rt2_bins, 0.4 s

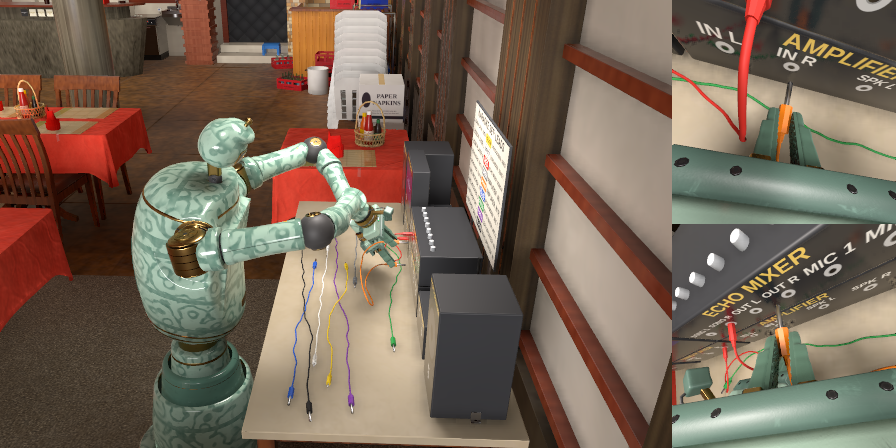R 609 142 180, 62 30 -72, -3 -91 -40, 13. L 611 213 63, 61 -6 -79, 1 -100 8, 13. Base. Camera 517 -1492 1013, -5 90 -43, 100 5 0

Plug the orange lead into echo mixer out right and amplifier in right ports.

0 133 130 115 129 127 133 255 129 128 128 128 128 128 255 128 128 128
